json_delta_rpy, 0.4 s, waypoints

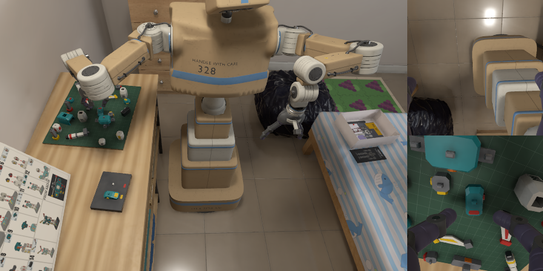R 52 -560 862, -20 -4 -98, 19 -98 1, 40, tips 0 -29 146, 0 28 147. L 345 219 997, 0 0 -100, 0 -100 0, 126, tips 0 75 146, 0 -74 147. Base. Camera 943 -171 1784, -61 9 -79, 6 100 7

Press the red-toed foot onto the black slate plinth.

{"right": {"position": {"x": -13.1, "y": -1.5, "z": -56.3}, "rotation": {"roll": 0.1, "pitch": 0.1, "yaw": 0.5}, "thumb": {"thumb_x": 0.0, "thumb_y": -0.1, "thumb_z": 0.0}, "index": {"index_x": 0.0, "index_y": 0.1, "index_z": -0.1}}, "left": {"position": {"x": 0.1, "y": -0.1, "z": -0.1}, "rotation": {"roll": -0.1, "pitch": 0.1, "yaw": 0.0}}}
